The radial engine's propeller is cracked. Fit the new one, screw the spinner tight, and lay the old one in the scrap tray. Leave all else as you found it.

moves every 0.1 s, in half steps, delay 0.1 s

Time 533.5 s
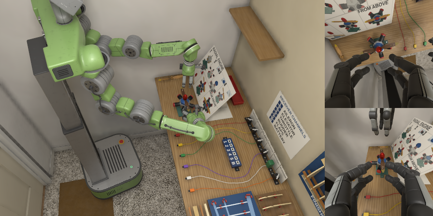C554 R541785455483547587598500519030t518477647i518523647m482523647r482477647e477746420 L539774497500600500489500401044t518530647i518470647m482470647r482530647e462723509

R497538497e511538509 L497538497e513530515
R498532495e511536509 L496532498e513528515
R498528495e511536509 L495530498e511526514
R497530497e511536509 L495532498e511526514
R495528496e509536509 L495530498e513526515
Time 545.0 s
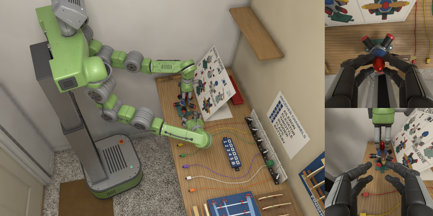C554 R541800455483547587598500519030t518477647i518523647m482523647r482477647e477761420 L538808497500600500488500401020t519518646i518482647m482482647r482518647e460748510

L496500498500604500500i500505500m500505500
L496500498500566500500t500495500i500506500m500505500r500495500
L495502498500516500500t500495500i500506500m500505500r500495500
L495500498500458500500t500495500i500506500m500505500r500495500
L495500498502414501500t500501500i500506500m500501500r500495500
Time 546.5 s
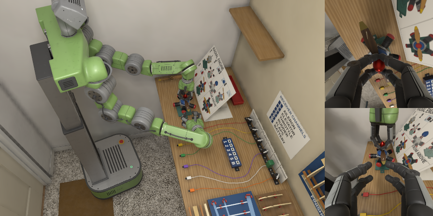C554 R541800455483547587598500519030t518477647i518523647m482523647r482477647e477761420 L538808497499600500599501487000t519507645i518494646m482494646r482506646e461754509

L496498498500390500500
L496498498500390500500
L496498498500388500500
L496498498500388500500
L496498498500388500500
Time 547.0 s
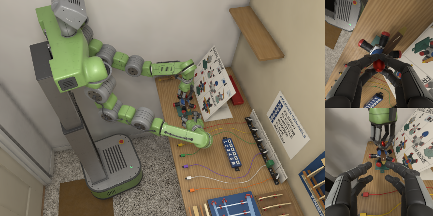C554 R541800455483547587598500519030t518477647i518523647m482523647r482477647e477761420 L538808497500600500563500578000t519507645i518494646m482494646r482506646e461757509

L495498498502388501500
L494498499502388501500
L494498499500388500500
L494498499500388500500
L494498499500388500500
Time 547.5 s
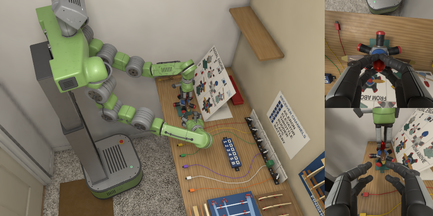C554 R542800455483547587598500519030t518477647i518523647m482523647r482477647e477761420 L538808497500600500467500594000t519507645i518495646m482494646r482506646e462758509

L494498499500388500500
L494498499500388500500
L494496499500388500500
L494496499500388500500
L495498498500388500500i500516492
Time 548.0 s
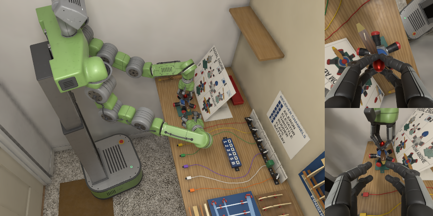C554 R542800455483547587598500519030t518477647i518523647m482523647r482477647e477761420 L538808497500600500402500521000t519507645i518494646m482494646r482506646e462759509

L493496497502396501500t499493497i500512494m500511495r500489495
L493496497502434501500t500498499i500504498m500504498r500496498
Lt500501500i500499500m500499500r500501500
Lt500501500i500499500m500499500r500501500
Lt500502500i500498500m500498500r500502500
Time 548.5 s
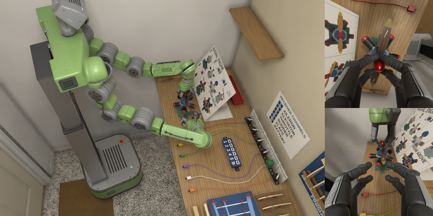C554 R542800455483547587598500519030t518477647i518523647m482523647r482477647e477761420 L538808497500600500408500462000t519508646i518493646m482492646r482508646e462759509

L494498499t500503500i500498500m500498500r500503500
Lt500506500i500493500m500494500r500507500
Lt499510501i500489500m500490500r500510500
Lt499507501i500488500m500490500r500511500
L495500498500500500500m500494500r500506500
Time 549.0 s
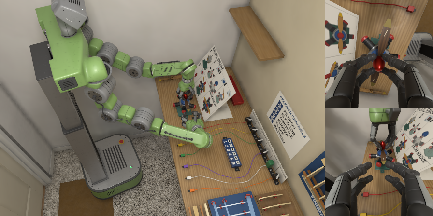C554 R541800455483547587598500519030t518477647i518523647m482523647r482477647e477761420 L538807497500600500408500462016t519517646i518485647m482484646r482516646e462759509

L495502498500514500500i500498500m500499500r500501500
L495502498500554500500i500502500
L495500498500592500500
L495500498500608500500
L495500498500610500500
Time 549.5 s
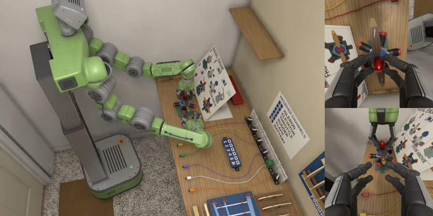C554 R541800455483547587598500519030t518477647i518523647m482523647r482477647e477761420 L538807497500600500400500507021t518518647i518481647m482482646r482518646e462759509

L494500499500612500500
L496498500501614498500
L496500498503612499500
L495500498502612501500
L495500498500612500500
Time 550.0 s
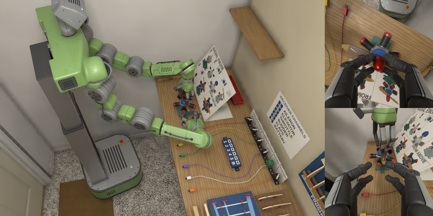C554 R541800455483547587598500519030t518477647i518523647m482523647r482477647e477761420 L538807497500600500454500589020t518518647i518482647m482482646r482518646e462758509

L495500498500612500500
L496500498500610500500
L496500498502612501500
L495500498502612501500
L495500498500612500500
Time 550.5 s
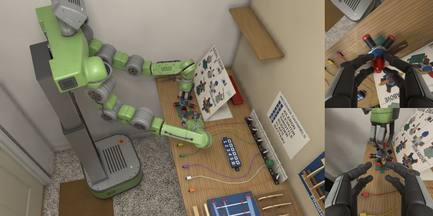C554 R541800455483547587598500519030t518477647i518523647m482523647r482477647e477761420 L538807497499600500560500580020t518518647i518482647m482482646r482518646e462756509

L496500498500612500500
L496500498501612498500
L495500498501612498500e509492515
L495502498500610500500
L496500498500610500500
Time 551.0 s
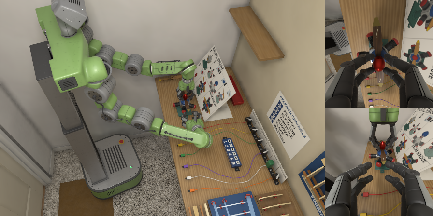C554 R541800455483547587598500519030t518477647i518523647m482523647r482477647e477761420 L538808497500600500600500491020t518518647i518482647m482482646r482518646e461754509

L496500498500612500500
L495500498500612500500
L495500498501612498500
L495500498501612498500
L495500498500612500500
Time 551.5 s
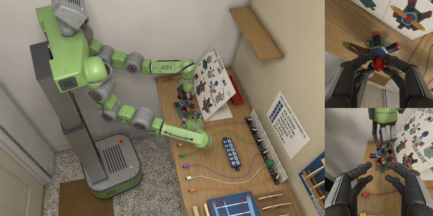C554 R542800455483547587598500519030t518477647i518523647m482523647r482477647e477761420 L538807497500600500553500415020t518518647i518482647m482482646r482518646e461752509

L496500498500610500500
L496502498500610500500t500496500i500504500m500503501r500497501
L496500498500612500500t500495500i500505500m500504500
L496498498501598498500t500495500i500505500m500505500r500496500
L495500498500556500500t500495500i500505500m500506500r500494500
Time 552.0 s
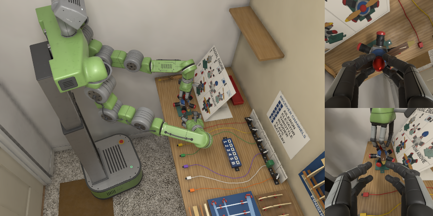C554 R542800455483547587598500519030t518477647i518523647m482523647r482477647e477761420 L538807497500600500456499410013t519514647i518485647m482484647r482516647e461747510

L495502498502506501500t500495500i500505500m500505500r500494500
L496500498500448500500t500495500i500505500m500505500r500495500
L495500498500406500500t500494500i500505500m500506500r500494500
L495502498500390500500t500500499i500506500m500506500r500494500
L495502498500388500500t500498499i500503499m500504499r500496499
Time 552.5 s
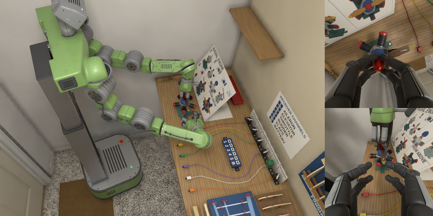C554 R542800455483547587598500519030t518477647i518523647m482523647r482477647e477761420 L538807497500600500485500401002t519509648i518491647m482490648r482509647e461748510

L496500498500388500500t500494497i500507496m500508496r500493496
L496500498502390501500t500489495i500513493m500514492r500487493
L495500498502388501500t500487494i500516492m500517491r500483491
L495498498500388500500
L495498498500388500500m500514493r500486493
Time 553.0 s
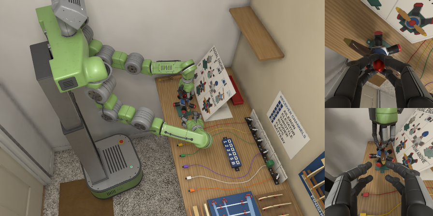C554 R542800455483547587598500519030t518477647i518523647m482523647r482477647e477761420 L538808497500600500576500435000t519506646i518494646m482493646r482506646e461752509

L496498498500388500500m500514493
L496498498500388500500
L496498498500388500500
L495498498502388501500
L495498498502388501500
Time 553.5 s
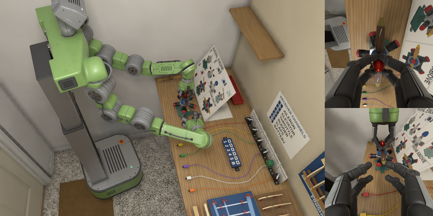C554 R541800455483547587598500519030t518477647i518523647m482523647r482477647e477761420 L538808497500600499595500531000t519506646i518494646m482493646r482506646e461755510

L495498498500388500500m500515493r500486493
L495496498500390500500
L495496498500388500500
L495498498500388500500
L494498499500390500500
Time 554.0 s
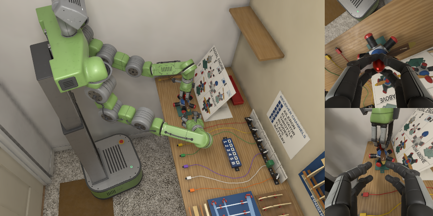C554 R542800455483547587598500519030t518477647i518523647m482523647r482477647e477761420 L538808497500600500523500597000t519506646i518494646m482494646r482506646e462757509

L494496499500390500500
L495496498500388500500
L495498498502388501500
L494496499502388501500
L494496499500388500500
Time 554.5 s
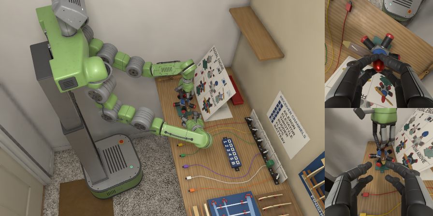C554 R542800455483547587598500519030t518477647i518523647m482523647r482477647e477761420 L538807497500600500429500570000t519506646i518494646m482494646r482506646e462759509

L495498498500388500500
L494496499500388500500
L494496499500390500500
L495496498501402498500t499491496i500514493m500514493
L495496498501442498500t499497498i500507496m500506496r500494496
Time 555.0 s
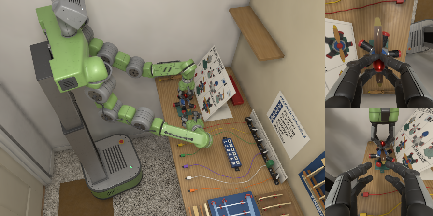C554 R542800455483547587598500519030t518477647i518523647m482523647r482477647e477761420 L538807497500600500403499477000t520506646i518494646m482494646r482506646e462759509

L495496498500480500500t499507500i500495499m500495499r500505499
Lt499512501i500489501m500489501r500511501
Lt499512501i500488501m500488501r500512501
L492498499i500489501m500490501r500511501
L492502499t500502500i500496500m500497500r500506501
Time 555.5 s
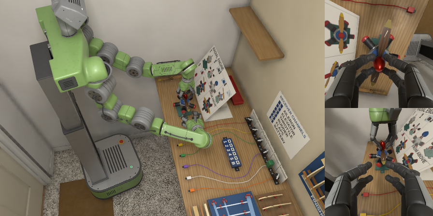C554 R541800455483547587598500519030t518477647i518523647m482523647r482477647e477761420 L538807497500600499408500461018t518518647i518484646m482483646r482516646e462759509

Lr500501500
L496502498502514501500t500499500i500501500r500498500
L496500498502556501500
L495500498500594500500
L494500499500610500500i500501500
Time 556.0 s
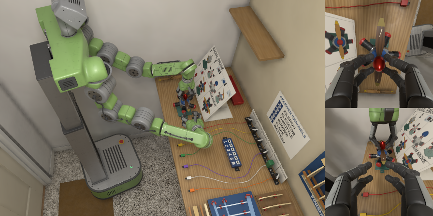C554 R542800455483547587598500519030t518477647i518523647m482523647r482477647e477761420 L538807497500600500401500487021t518518647i518481646m482481646r482518646e462759509

L494500499500614500500
L495498498500614500500
L495502498500614500500
L495502498500614500500
L496500498501614498500
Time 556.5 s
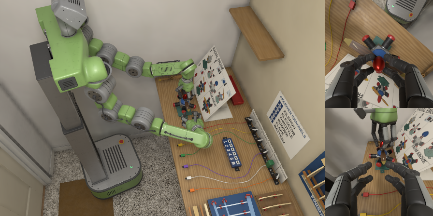C554 R541800455483547587598500519030t518477647i518523647m482523647r482477647e477761420 L538807497500600499438500579020t518518647i518482646m482481646r482518646e462758509

L496498498501612498500
L495500498502612501500
L495500498502614501500
L495500498500614500500
L495500498500614500500
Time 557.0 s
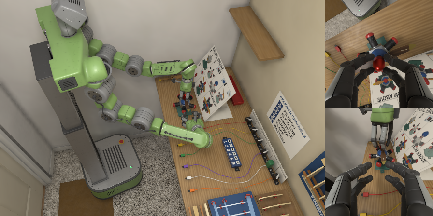C554 R541800455483547587598500519030t518477647i518523647m482523647r482477647e477761420 L538807497500600500537500593020t518518647i518482646m482481646r482518646e462757509

L496500498501614498500
L496500498501612498500
L496500498502612501500
L495500498502614501500
L495500498500614500500e507490514
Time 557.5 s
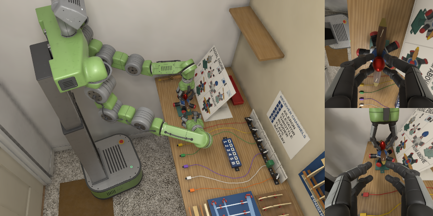C554 R541800455483547587598500519030t518477647i518523647m482523647r482477647e477761420 L538807497499600500599501517020t518518647i518482646m482481646r482518646e462754509

L495502498500614500500
L496500498500614500500
L496500498500614500500
L496500498501614498500
L495500498501612498500
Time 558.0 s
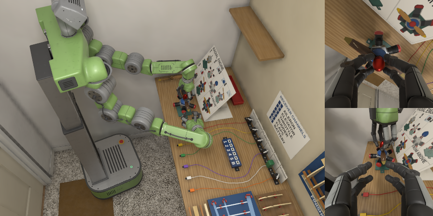C554 R541800455483547587598500519030t518477647i518523647m482523647r482477647e477761420 L538807497500600500564500423020t518518647i518482646m482481646r482518646e461752509

L495500498500612500500t500496500i500503500m500503500r500497500
L495500498500612500500t500495500i500504500m500505500r500496500
L496500498500600500500t500495500i500504500r500496500
L496502498500558500500t500495500i500504500m500505500r500495500
L496500498500506500500t500495500i500504500m500505500r500496500
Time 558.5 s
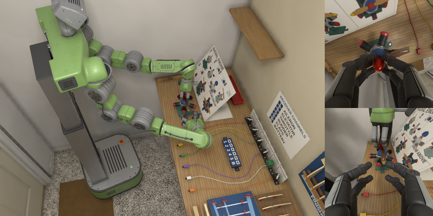C554 R541800455483547587598500519030t518477647i518523647m482523647r482477647e477761420 L538807497500600500474500403011t518513647i518486646m482486646r482514646e461749509

L495500498500446500500t500495500i500504500m500505500r500495500
L495500498500406500500t500495500i500502500m500505500r500501500
L496500498500390500500t500498499m500502499r500498499
L496500498502386501500t500495497i500506497m500508496r500494497
L495500498502386501500t500492495i500512495m500512494r500488495
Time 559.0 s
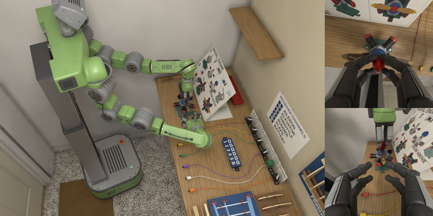C554 R541800455483547587598500519030t518477647i518523647m482523647r482477647e477761420 L538807497500600500547500412004t519509647i518489646m482489647r482511646e461751509

L495500498500386500500t500490495i500512495m500513494r500488495
L495500498500386500500r500489495
L495498498500388500500
L495498498500388500500
L496498498500386500500
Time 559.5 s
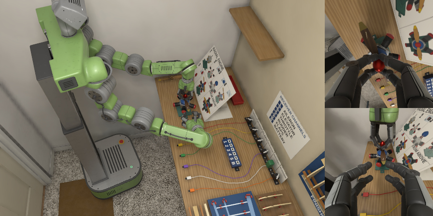C554 R542800455483547587598500519030t518477647i518523647m482523647r482477647e477761420 L538807497500600499599500485000t519506645i518493645m482493645r482507645e461754509

L495496498502386501500
L495496498502388501500
L495498498500388500500
L495496498500386500500
L495496498500386500500
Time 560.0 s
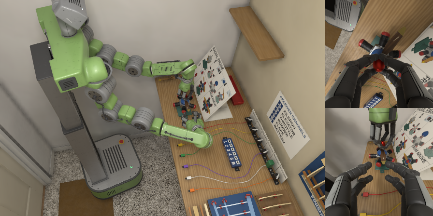C554 R542800455483547587598500519030t518477647i518523647m482523647r482477647e477761420 L538807497500600500563500577000t519506645i518493645m482493645r482507645e462757509

L495496498500386500500
L495496498500388500500
L495496498500386500500
L494496499502386501500
L494502499502388501500
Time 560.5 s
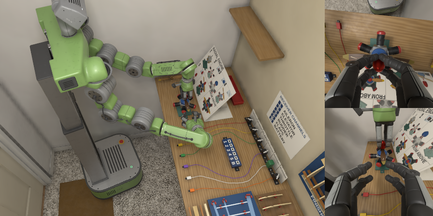C554 R541800455483547587598500519030t518477647i518523647m482523647r482477647e477761420 L538807497500600500465500594000t519506645i518493645m482493645r482507645e462758509

L496502498500386500500
L495502498500386500500
L494500499500386500500
L495498498500386500500
L495498498500388500500
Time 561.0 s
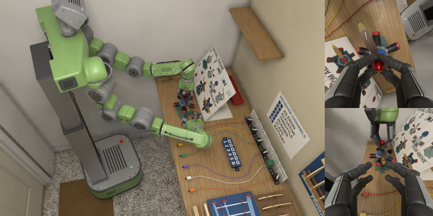C554 R542800455483547587598500519030t518477647i518523647m482523647r482477647e477761420 L538807497500600500401500517000t519506645i518493645m482493645r482507645e462759509

L495498498500402500500
L494498499500442500500
L494496499500478500500
L494496499t499496499i500506498m500506498r500494498
L495496498t499497499i500505498r500495498
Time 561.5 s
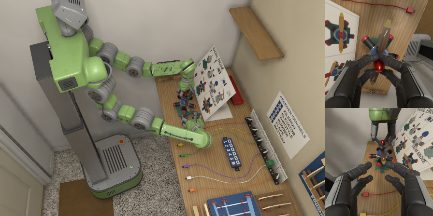C554 R541800455483547587598500519030t518477647i518523647m482523647r482477647e477761420 L538806497500600499408500461000t519506645i518493645m482493645r482507645e462759509

hold
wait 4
L494498499
hold
hold
L493484497
